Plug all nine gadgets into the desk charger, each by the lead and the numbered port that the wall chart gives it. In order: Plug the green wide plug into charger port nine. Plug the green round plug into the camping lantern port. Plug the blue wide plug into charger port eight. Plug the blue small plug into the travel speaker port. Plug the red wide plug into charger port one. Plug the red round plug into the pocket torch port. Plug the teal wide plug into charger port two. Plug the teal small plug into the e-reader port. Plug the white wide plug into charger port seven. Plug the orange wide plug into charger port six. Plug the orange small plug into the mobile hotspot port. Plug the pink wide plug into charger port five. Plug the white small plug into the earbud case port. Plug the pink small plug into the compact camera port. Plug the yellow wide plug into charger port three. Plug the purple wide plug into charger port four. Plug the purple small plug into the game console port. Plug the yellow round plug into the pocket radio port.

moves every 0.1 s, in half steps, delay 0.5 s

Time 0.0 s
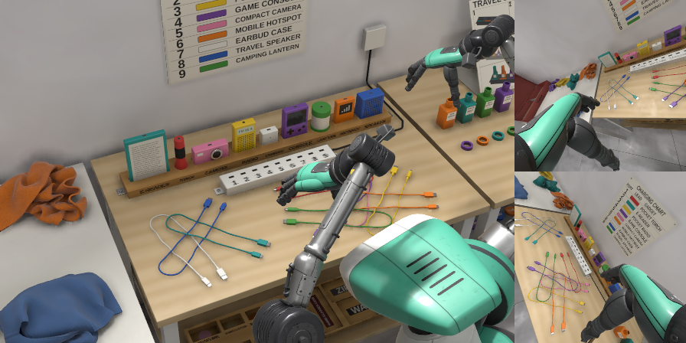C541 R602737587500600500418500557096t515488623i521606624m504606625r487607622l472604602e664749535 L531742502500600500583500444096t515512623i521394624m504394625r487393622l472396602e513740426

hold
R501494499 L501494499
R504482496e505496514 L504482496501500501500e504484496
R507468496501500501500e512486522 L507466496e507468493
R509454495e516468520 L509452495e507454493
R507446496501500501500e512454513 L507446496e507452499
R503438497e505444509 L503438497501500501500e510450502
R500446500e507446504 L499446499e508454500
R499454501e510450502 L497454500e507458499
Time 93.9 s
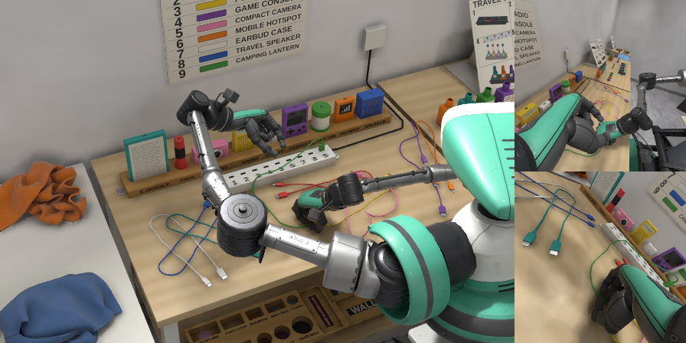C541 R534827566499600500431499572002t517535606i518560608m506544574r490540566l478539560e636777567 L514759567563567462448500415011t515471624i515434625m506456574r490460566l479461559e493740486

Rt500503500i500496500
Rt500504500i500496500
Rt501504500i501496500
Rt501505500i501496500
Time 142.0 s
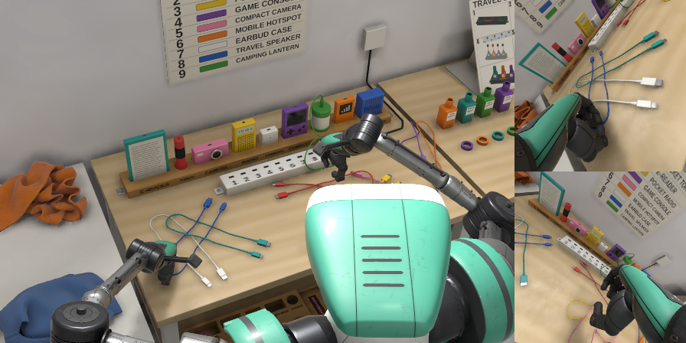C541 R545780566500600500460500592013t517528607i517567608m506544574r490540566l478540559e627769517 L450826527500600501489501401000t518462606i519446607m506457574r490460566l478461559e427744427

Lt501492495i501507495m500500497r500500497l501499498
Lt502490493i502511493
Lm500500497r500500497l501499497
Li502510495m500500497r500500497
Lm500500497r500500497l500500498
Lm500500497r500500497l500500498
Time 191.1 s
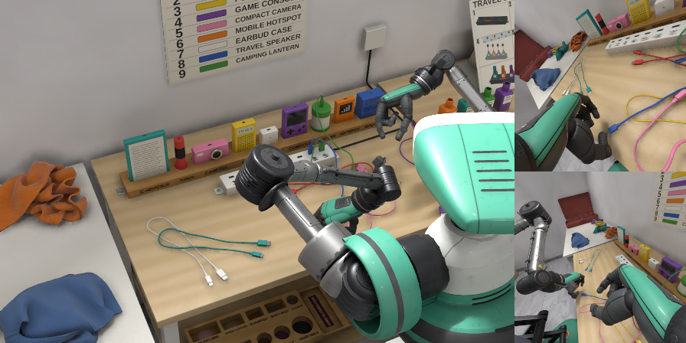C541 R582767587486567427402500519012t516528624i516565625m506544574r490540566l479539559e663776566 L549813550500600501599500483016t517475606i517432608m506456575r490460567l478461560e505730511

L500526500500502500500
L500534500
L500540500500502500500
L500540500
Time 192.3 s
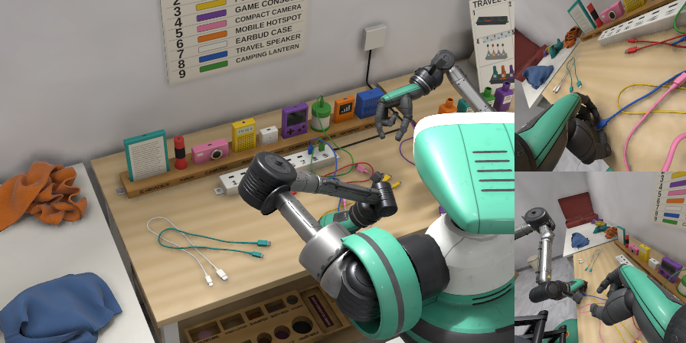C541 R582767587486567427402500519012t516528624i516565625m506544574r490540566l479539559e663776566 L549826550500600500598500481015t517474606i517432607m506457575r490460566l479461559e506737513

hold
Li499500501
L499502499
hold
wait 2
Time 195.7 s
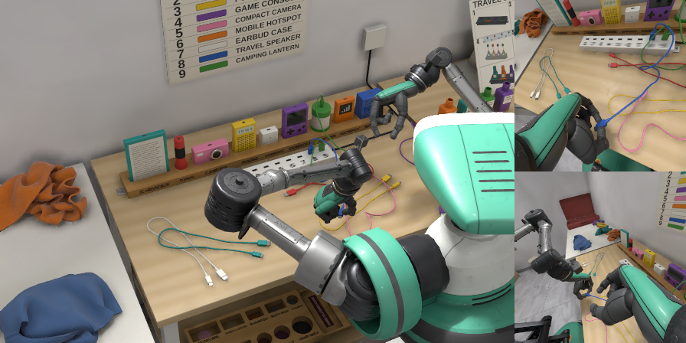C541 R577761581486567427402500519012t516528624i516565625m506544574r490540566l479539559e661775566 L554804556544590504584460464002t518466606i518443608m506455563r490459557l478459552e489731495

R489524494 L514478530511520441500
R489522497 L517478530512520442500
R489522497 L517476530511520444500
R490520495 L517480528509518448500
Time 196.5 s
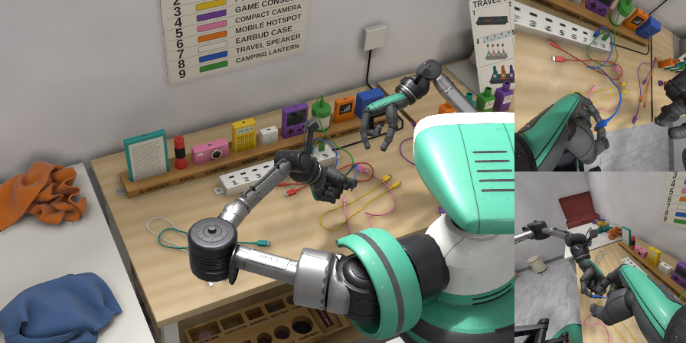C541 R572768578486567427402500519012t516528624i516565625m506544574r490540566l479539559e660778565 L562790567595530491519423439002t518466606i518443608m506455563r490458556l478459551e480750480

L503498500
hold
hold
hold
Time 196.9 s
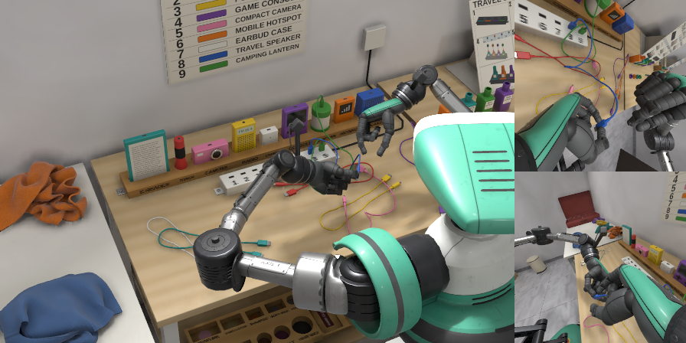C541 R570772577486567427402500519012t516528624i516565625m506544574r490540566l479539559e660779564 L565786571598503482491425434002t518466606i518443608m506455563r490458556l478459551e483761483

R500500500 L500500500
hold
B501497500
B506487500
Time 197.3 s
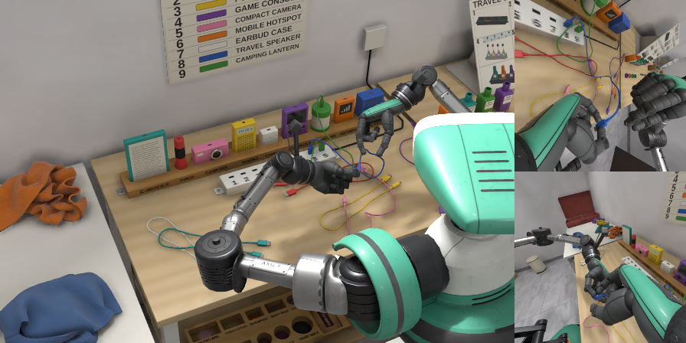C541 R570772577486567427402500519012t516528624i516565625m506544574r490540566l479539559e660780564 L566785572598500482487426434002t518466606i518443608m506455563r490458556l478459551e483762484

B512473499
B518460499
B522451498
B524447498
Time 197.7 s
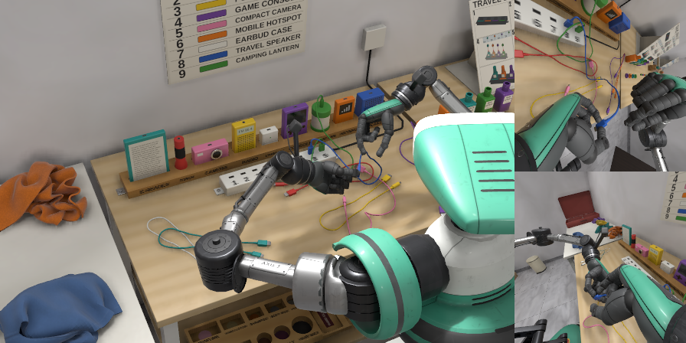C541 R570772577486567427402500519012t516528624i516565625m506544574r490540566l479539559e660780564 L566785572598500482487426434002t518466606i518443608m506455563r490458556l478459551e483762484

B523449498
B519457499
B514468499
B508483499
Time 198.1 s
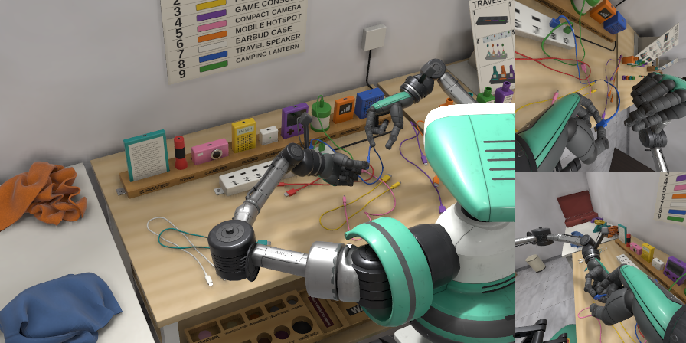C541 R578772587486567427402500519012t516528624i516565625m506544574r490540566l479539559e667780572 L574785581598499482487426434002t518466606i518443608m506455563r490458556l478459551e490762492

hold
hold
hold
hold
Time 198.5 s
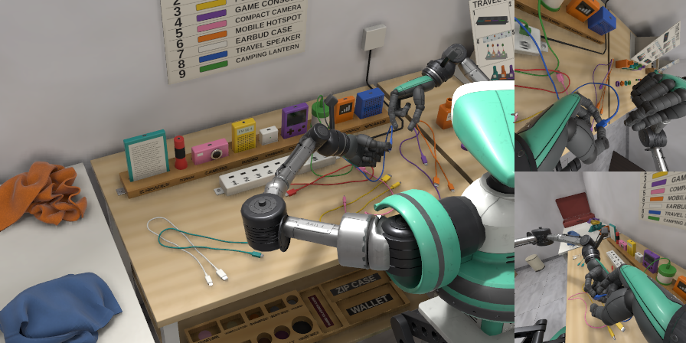C541 R594772604485567427402500520012t516528624i516565625m506544574r490540566l479539559e682780588 L590786598598500481487426434002t518466606i518443608m506455563r490458556l478459551e505762509

hold
hold
hold
R493502496
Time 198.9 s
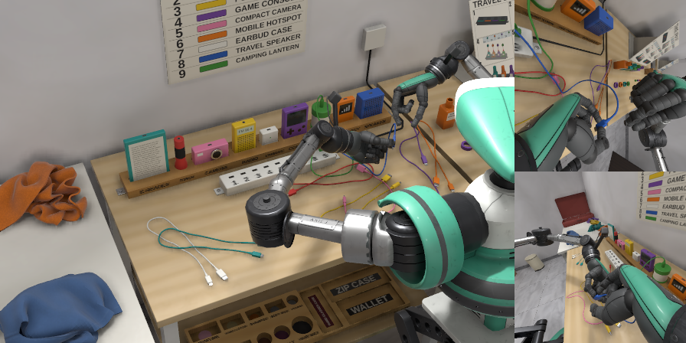C541 R595772605485567427402500520012t516528624i516565625m506544574r490540566l479539559e685780592 L591785600598499481487426434002t518466606i518443608m506455563r490458556l478459551e508762513

R489504494497500500500
R482510492
R478516491496498501500
R476524492496498501500
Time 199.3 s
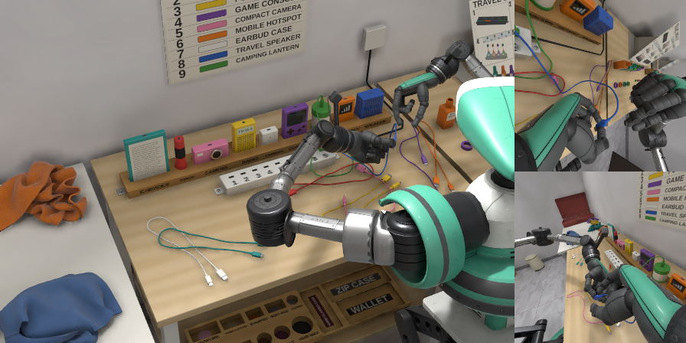C541 R596772606485567427402500520012t516528624i516565625m506544574r490540566l479539559e685780592 L592786600598500481487426434002t518466606i518443608m506455563r490458556l478459551e508762513

R479528495
R487530498499500499500
R494528500
R497524497
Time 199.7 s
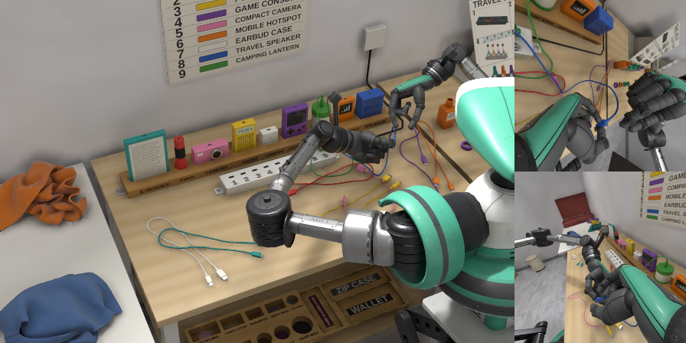C541 R593773604485566426402500520012t516528624i516565625m506544574r490540566l479539559e684780592 L592785600598500481487426434002t518466606i518443608m506455563r490458556l478459551e508762513

R500520494
R499514493
R500508494
R499504496
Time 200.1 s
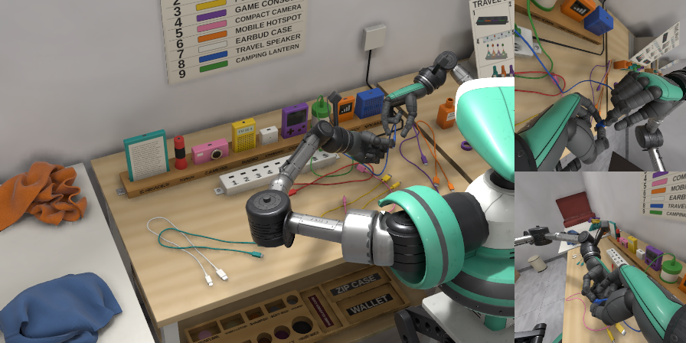C541 R589779603486564425402501519012t516528624i516565625m506544574r490540566l479539559e681783591 L591785600598500481487426434002t518466606i518443608m506455563r490458556l478459551e508762513

hold
hold
hold
Rm500500501
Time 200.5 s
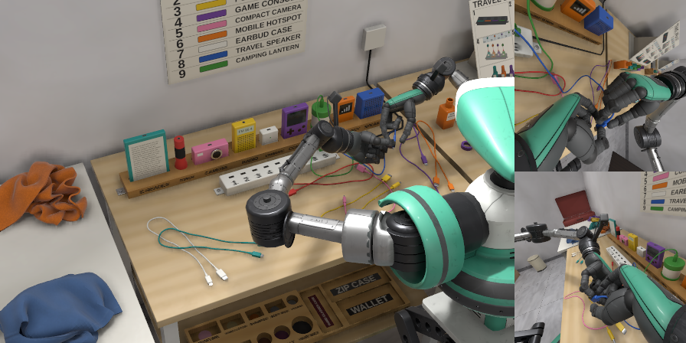C541 R589783603486564425402501519012t516528624i516565625m506544574r490540566l479539559e682784590 L591786600598500481487426434002t518466606i518443608m506455563r490458556l478459551e508762512

hold
Lt500492496i502510494r500499500l500499500
hold
hold
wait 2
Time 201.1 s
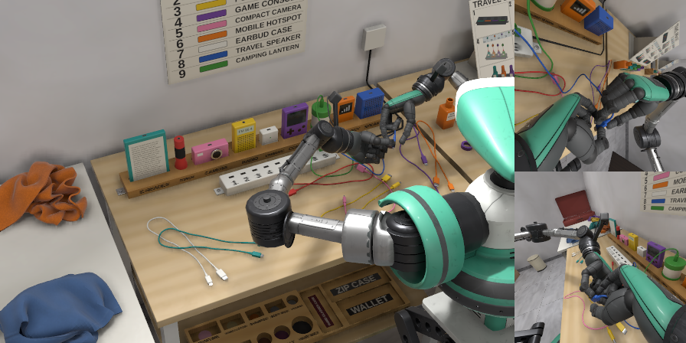C541 R589783602486564425402501519012t516528624i516565625m506544574r490540566l479539559e682785589 L591785600598500481487426434002t517466606i518443608m506455563r490458556l478459551e508762512

hold
hold
R500498497506500500500t500505500i500496500
R499496496513500502500
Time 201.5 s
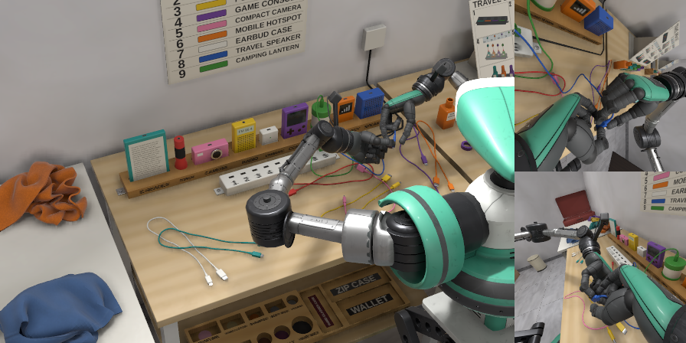C541 R589783602486564425402501519012t516528624i516565625m506544574r490540566l479539559e682785589 L591785600598500481487426434002t517466606i518443608m506455563r490457556l478458551e508762512

Rt499505500i500496500
Rt499505500i500495500
hold
Rt500505500i500495500
Rt500505500i500495500
Rt500500499i500495500
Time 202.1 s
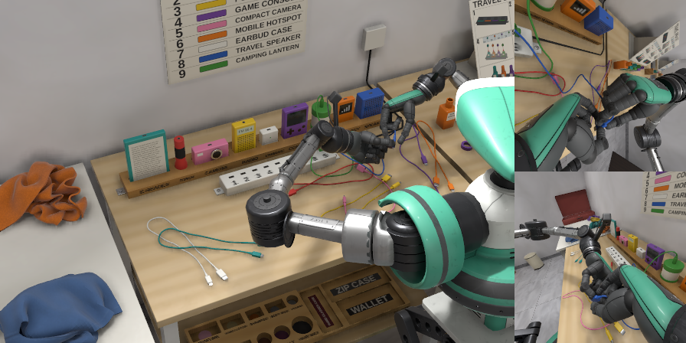C541 R589783602486568428402499519006t516532624i516562625m506544574r490540566l479539559e682784589 L591785600598500481487426434002t517466606i518443608m506455563r490457556l478458551e508762512

Rt501504499i501496499
Rt501510497i502491497m500500498r500500498l500500499
Rt501514496i502488495m500500497r500500497l500500497
Rm500500497r500500497
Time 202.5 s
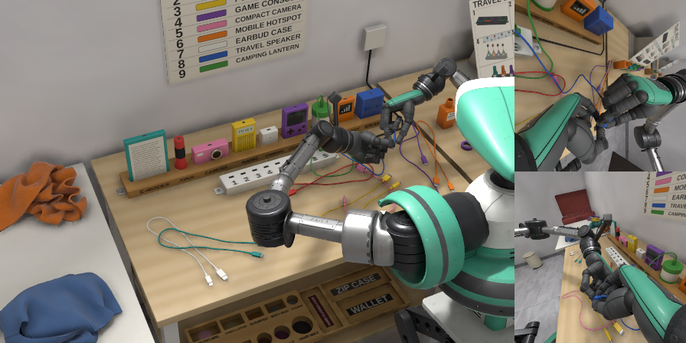C541 R589783602486568428402499519000t515536625i516557626m506544574r490540566l479539559e683784589 L591786600598500481487426434002t517466606i518443608m506455563r490457556l478458551e508762512

Rm500500497r500500497l501500497
Ri502489496m500500497r500500497
Rm500500497r500500497l501501498
Rm500500497r500500497l500500498 Lt501495498i501507496
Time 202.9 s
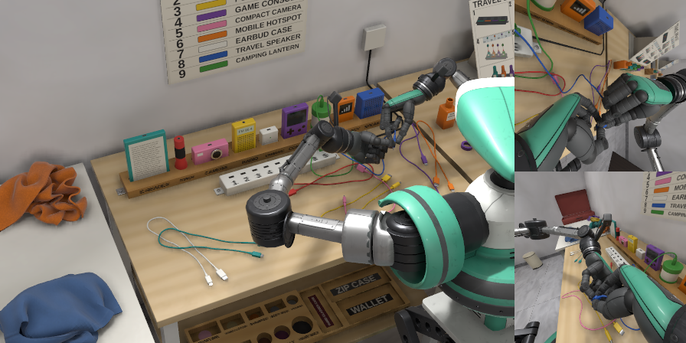C541 R589783602486568428402499519000t515537625i516556626m506544573r490540565l479539559e683784589 L592785600598500481487426434002t517466606i518443608m506455563r490457556l478458551e508762512

Lt500499499i500502499
Rm500500497r500501497l500500498 Lt500501500i500499500
Lt500502500i500498500
Rm500500497 Lt500503500i500498500
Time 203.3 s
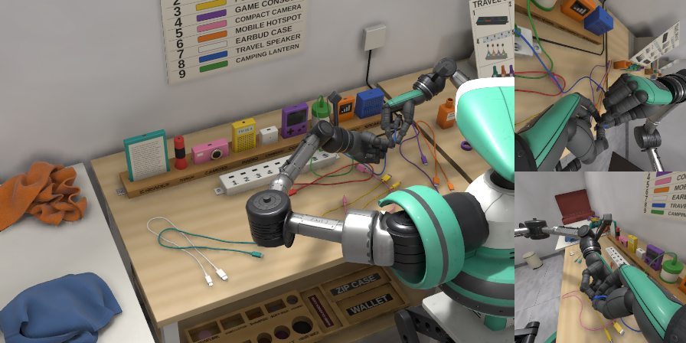C541 R589783602486568428402499519000t515537625i516555626m506544569r490540561l479540555e683784589 L591785600598500481487426434002t517466606i518443608m506455563r490457556l478458551e508762512

Rr500501499l500501499 Lt500503500i499497500
Lt500505500i499494500m500501503r500501502l500501501
Rm500501499r499501499l500501499 Lt500502500m500500506r500502504l501502505
Lt501500500m500500506r500501503l500501503
Lt501499500m500500506r500501506l501502505
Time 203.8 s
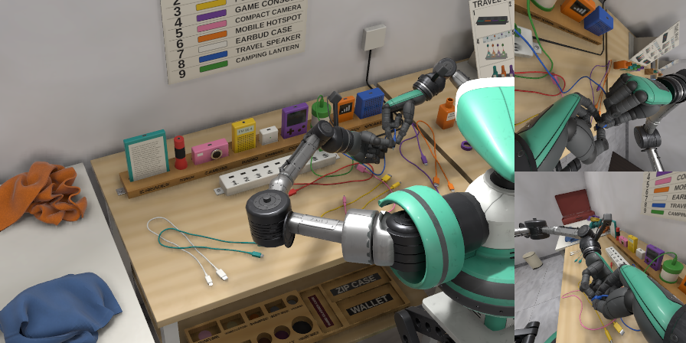C541 R589783602486568428402499519000t514537625i516555626m506544565r490541557l479540552e683784589 L591785600598500481487426434004t516467607i518442608m506455563r490457556l478458551e508762512

Lm500501505
Lm500501504r500501505l501501504
Lm500500502r500500502
Lm500500501r500500502
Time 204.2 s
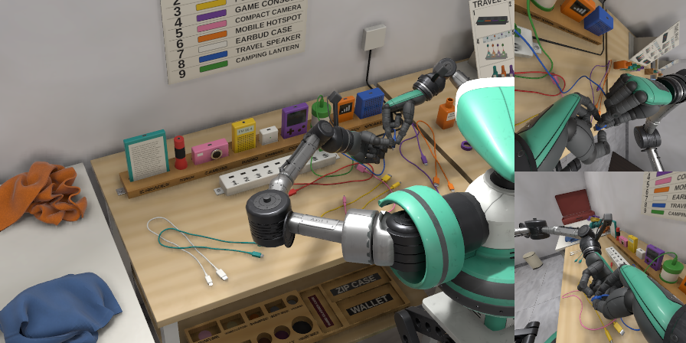C541 R589783602486568428402499519000t514538625i516555626m506544563r490542556l478541551e683784589 L591785600598500481487426434011t516472606i518436608m506456566r490459558l478459553e508762513

hold
L497502497
L492506494
L486510491
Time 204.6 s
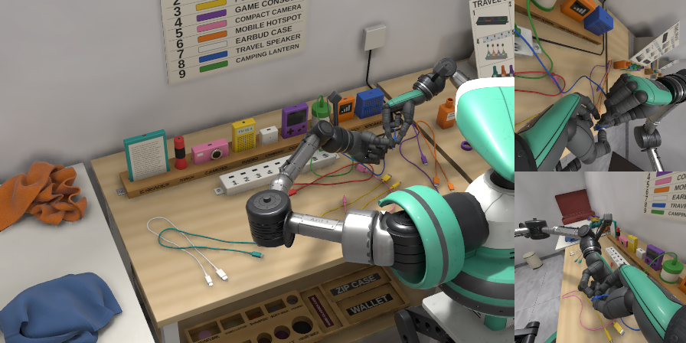C541 R589783602486568428402499519000t514538625i516555626m506545563r490542556l478541551e683784589 L591785600598500481487426434010t517471607i517435608m506457573r490460564l479461558e508762513

R500500503501502499500 L476512489
R502498511504506496500 L461514490
R503494527510512493500 L447514492
R504492545515520489500 L439510499504504502500
R503490562520528484500 L440506506510508505500
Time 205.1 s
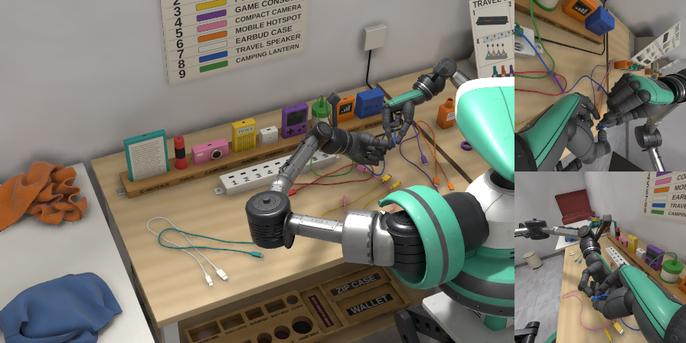C541 R589783602486568428402499519000t514538625i516555626m506545563r490542556l478541551e683784589 L590786599598500481487426434010t517471607i517435608m506457574r490460566l479461559e508763512

R504488581525536480500 L451500515518514508500
R505488591528540477500 L467496520525518509500
R505488594529542476500 L481490523532522511500
R504486592532542476500 L491488525535524511500e516494537
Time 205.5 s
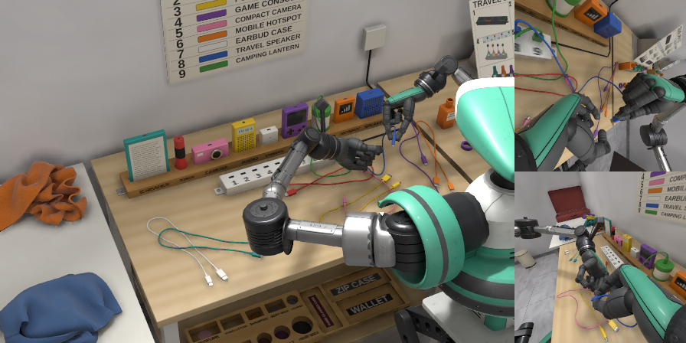C541 R589782606484572433403501524000t514538625i516555626m506545563r490542556l478541551e683783590 L582789597598500481487426434010t517471607i517435608m506457574r490460566l479461559e507764508

R502486593532542476500 L495484527536526513500
R502486593532542476500 L496484525536526513500
R502488593532542476500 L496486525536524513500
R502488593532540476500 L495486524536524513500
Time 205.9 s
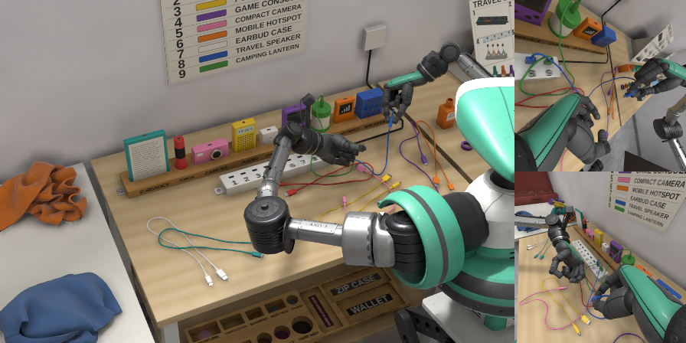C541 R590781623481585450413508548000t514538624i516555626m506545563r490542556l478541551e684776594 L573789600596508472483435426010t517471607i517435608m506457574r490460566l479461559e508765510

R498492592528538477500 L495484524538524514500
R494496588525534480500 L495484524538526514500
R489506582520526484500 L496486523535526514500
R485514574516518488500 L496486523535526514500
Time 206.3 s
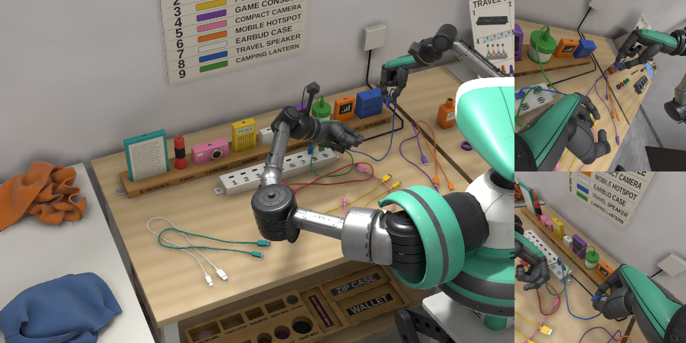C541 R591779643485596475432509573000t514538624i516555626m506545563r490542556l478541551e681767597 L571787605588525459474454415010t517471607i517435608m506457574r490460566l479461559e511764518

R482524563509510495500 L496486523536524513500
R481530547504504499500 L496486523536524513500
R485532531 L498486518532522511500e516480523
R489530518503500500500 L499488514526518511500
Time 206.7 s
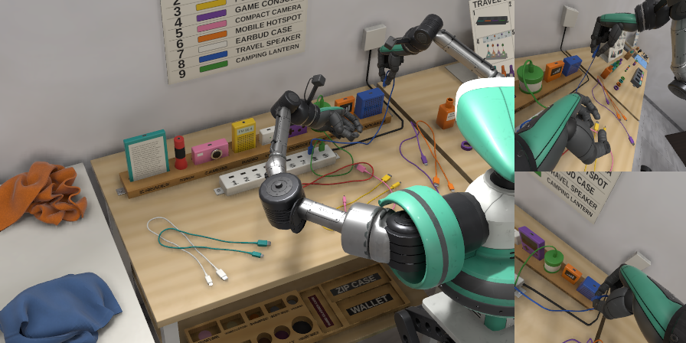C541 R590778663496600494454503588000t514538624i516555626m506545563r490542556l478541551e671759599 L570785610577544454461474411010t517471607i517435608m506457574r490460566l479461559e516762525

R496522507 L498492510518512508500
R499514501 L500496506513508505500
L500496503
hold
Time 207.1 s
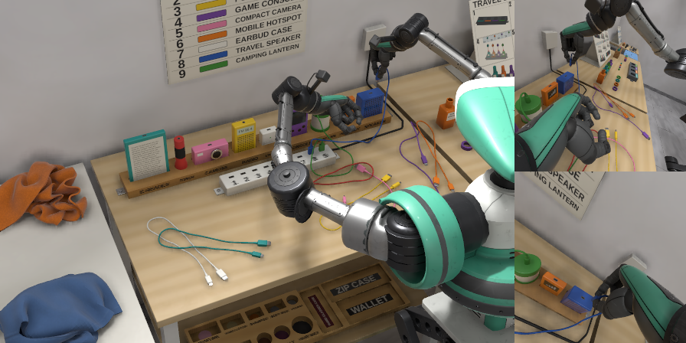C541 R587783675500600499459501591000t514538625i516555626m506545563r490542556l478541551e660755598 L568783615564562455448492415010t517471607i517435608m506457574r490460566l479461559e520760532

L500498500500500500500
hold
hold
hold
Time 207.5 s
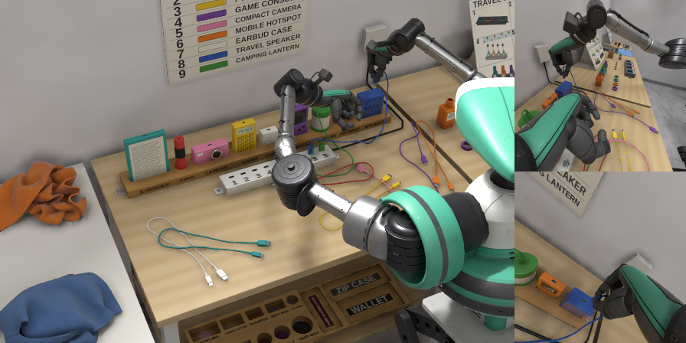C541 R586787677500600500459500591000t514538625i516555626m506545563r490542556l478541551e658756598 L568782617557571458441500419010t517471607i517435608m506457574r490460566l479461559e523757535

hold
R501500499
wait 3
R497506500503506503500e508502500
R493514498507512504500e513510499
R494520497507510504500
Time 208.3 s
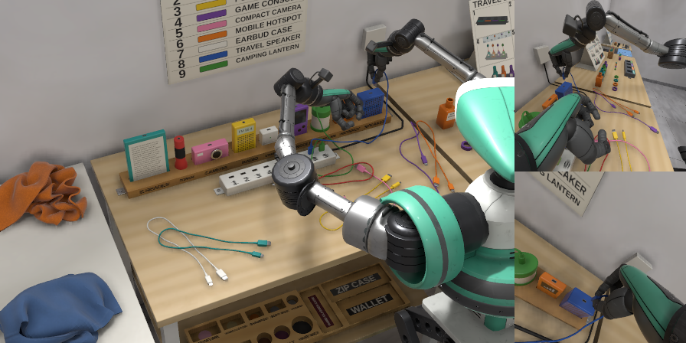C541 R586787677499600500459500591000t514538625i516555626m506545563r490542556l478541551e658756598 L568782617557571458441500419010t517471607i517435608m506457574r490460566l479461559e523757535

R496520498
R499516499
R499512499
hold
hold
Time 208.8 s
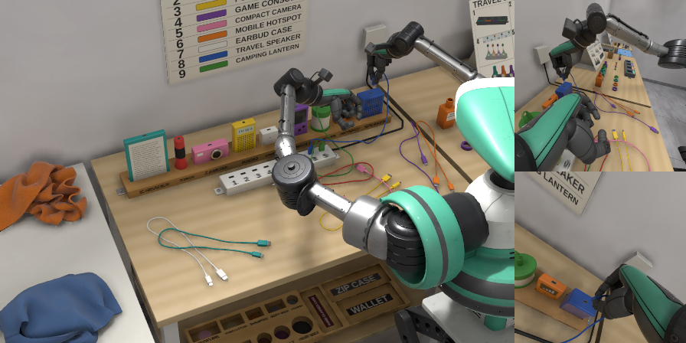C541 R586788677498600502463497593000t514538625i516555626m506545563r490542556l478541551e659757598 L568782617557571458441500419010t517471607i517435608m506457574r490460566l479461559e523757535

R500498500
hold
hold
hold
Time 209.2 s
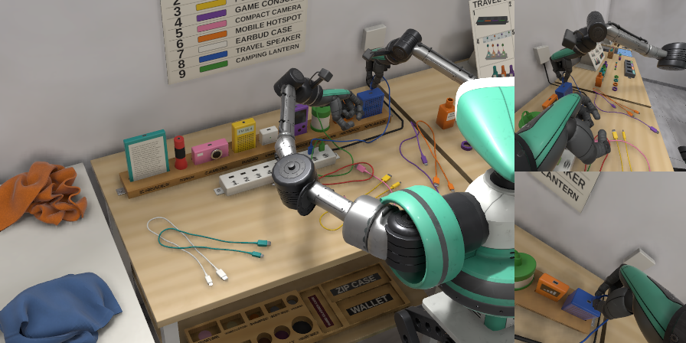C541 R585792676497600504465495593000t514538625i516555626m506545563r490542556l478541551e660759598 L568782617557571458441500419010t517471607i517435608m506457574r490460566l479461559e523757535

R499500499499502501500
R499502499
R499502499
hold
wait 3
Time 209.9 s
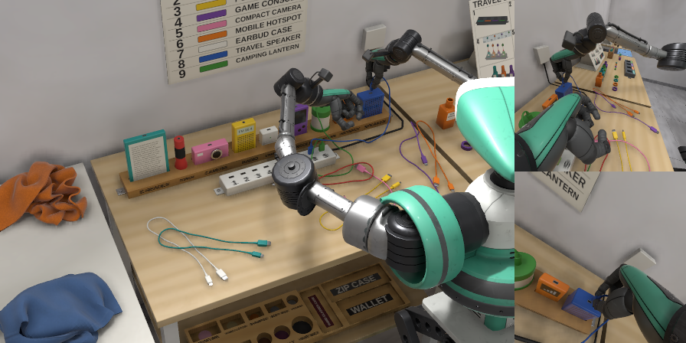C541 R585792676497600503465496594000t514538625i516555626m506545563r490542556l478541551e660759598 L568782617557571458441500419010t517471607i517435608m506457574r490460566l479461559e523757535

R500500497500502500500t502515495i502486495r500501500
R500502497499504501500
R501504499499506501500t503515495i503485495
R500504500i503485494
R500506500501504499500
R500508500
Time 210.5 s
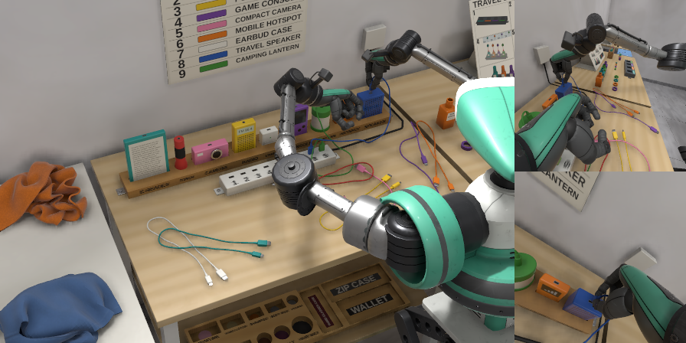C541 R585793676496600503465496594000t514538624i516555626m506545563r490542556l478541551e659760598 L568782617557571458441500419010t517471607i517435608m506457574r490460566l479461559e523757535

R501512499500502500500
R501512499500502500500
L501500501
R500510500
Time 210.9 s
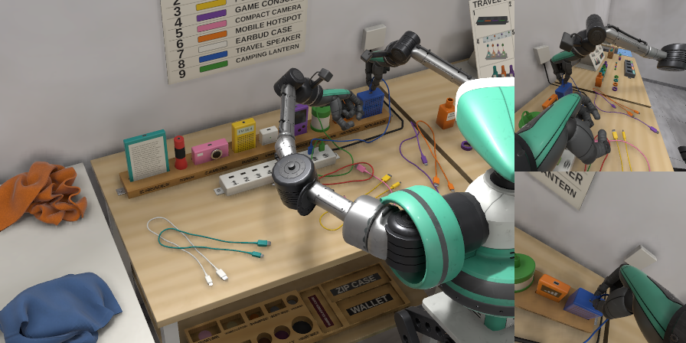C541 R585794676496600503468496595000t514538624i518555626m506545563r490543556l478541551e659760597 L568782617557571458441500419010t517471607i517435608m506457574r490460566l479461559e523757535

hold
hold
hold
R504502502
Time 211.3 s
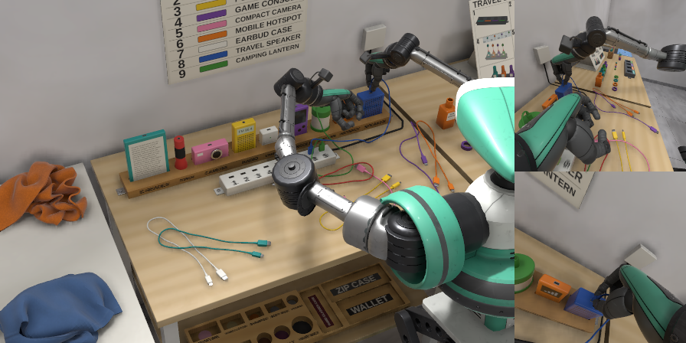C541 R585794676496600504470495595000t514538624i517555626m506545563r490543556l478541551e659760597 L568782616557571458441500419010t517471607i517435608m506457574r490460566l479461559e523757535

R504494502
hold
R500496500
R500500500t504515495
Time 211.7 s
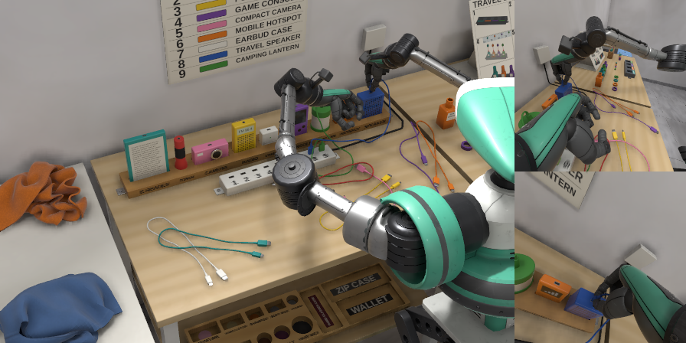C541 R584794676496600504470495595000t514538624i517555626m506545563r490543556l478541551e659760597 L568782617557571458441500419010t517471607i517435608m506457574r490460566l479461559e523757535

R500504500
R500510500
R501512499
R501512499
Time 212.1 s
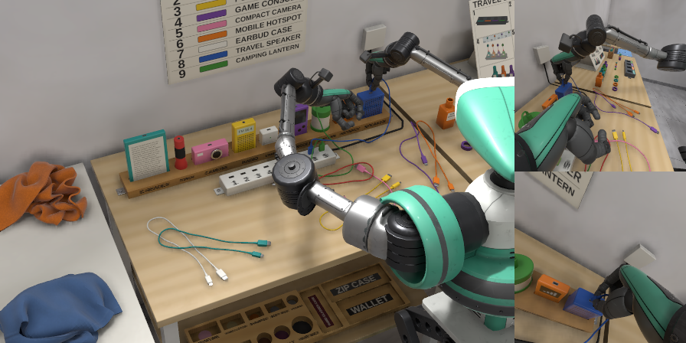C541 R585794676496600503470496595000t514538624i517555626m506545563r490543556l478541551e659760597 L568782617557571458441500419010t517471607i517435608m506457574r490460566l479461559e523757535

hold
R501510501
hold
hold
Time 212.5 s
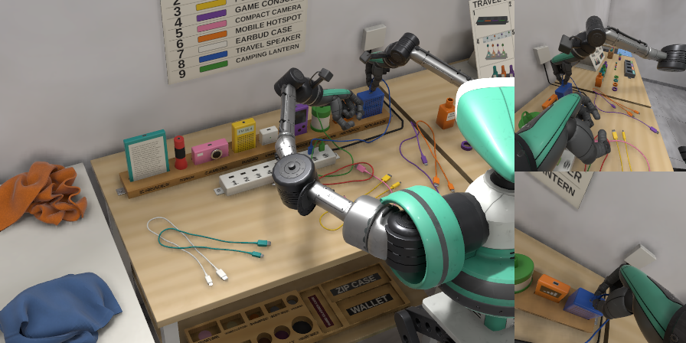C541 R585794676496600504470495595000t514538624i517555626m506545563r490543556l478541551e659760597 L568782617557571458441500419010t517471607i517435608m506457574r490460566l479461559e523757535

hold
R501510501497506500500t505521491i502480491
R501512501494512500500t506524490i503478490
R500514500494512500500i502477489
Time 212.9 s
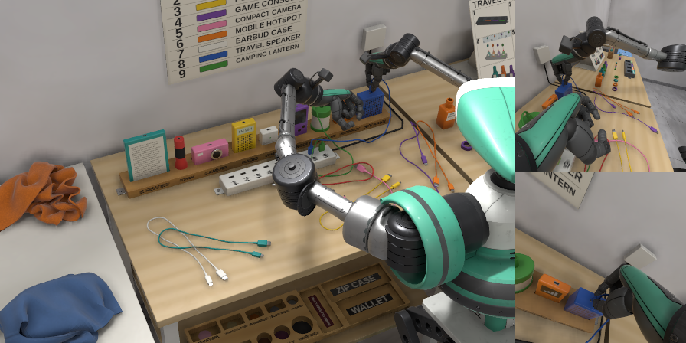C541 R585794676496600504470495595000t514538624i517555626m506545563r490543556l478541551e659761597 L568782616557571458441500419010t517471607i517435608m506457574r490460566l479461559e523757535

R501516501499510499500
R503518500499508499500
R503520500499508499500t504523490
hold
hold
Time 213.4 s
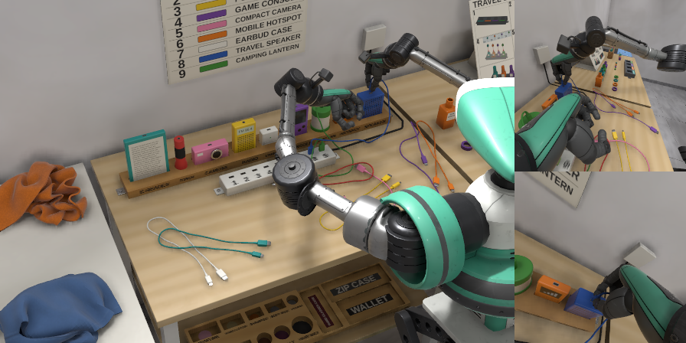C541 R585795676496600502474496596000t514539624i519555626m506545563r490543556l478541551e658760597 L568782617557571458441500419010t517471607i517435608m506457574r490460566l479461559e523757535

hold
Rt505526488i504473486
R504520502499502499500t505527488i505472486
R504522502
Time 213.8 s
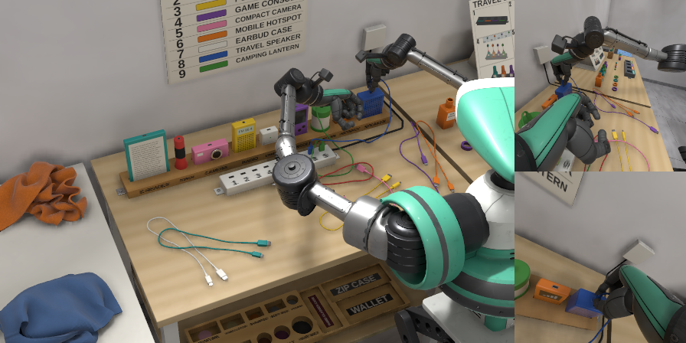C541 R584795676495600502479497598000t514539624i517556626m506545563r490543556l478541551e657760597 L568782616557571458441500419010t517471607i517435608m506457574r490460566l479461559e523757535

R506524500t506527488
R507526502
R507528502
R506532503
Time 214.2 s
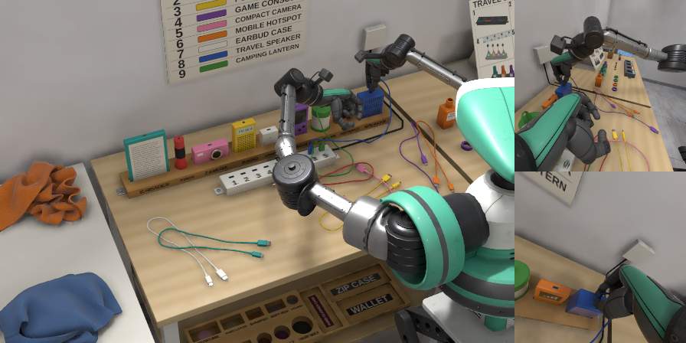C541 R584795676496600503480497598000t513540624i517555626m506545563r490543556l478541551e656760597 L568782616557571458441500419010t517471607i517435608m506457574r490460566l479461559e523757535

R504528502
hold
R504528502
hold
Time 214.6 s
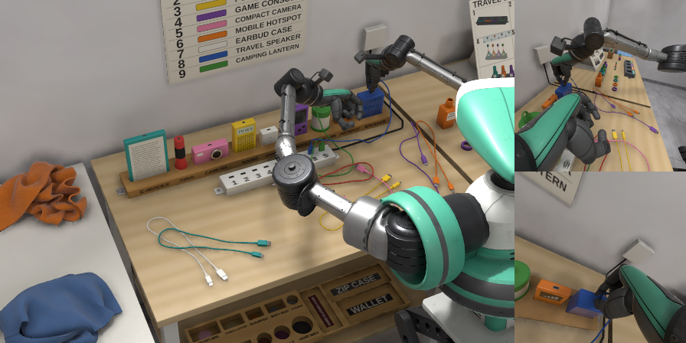C541 R584795676495600503480496598000t512540624i516555626m506545563r490543556l478541551e657760597 L568782616557571458441500419010t517471607i517435608m506457574r490460566l479461559e523757535

hold
R504516502t506524490i505475488m500500501l500500501
R504504502t505511496i502488495m500501503r500500503l500500503
R503502503t504495500i500504499m500497507r501497506l501498507
